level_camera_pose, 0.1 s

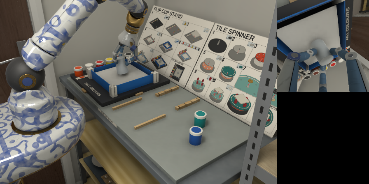R -89 511 1201, -33 94 9, -90 -34 27, 42, tips 0 -27 146, 25 15 147, -27 15 147. Base. Camera 644, -1 49 87, 100 3 0
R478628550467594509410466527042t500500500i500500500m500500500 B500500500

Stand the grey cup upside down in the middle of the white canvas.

R478628550458590512414456526027t500503499i492497498m508498498
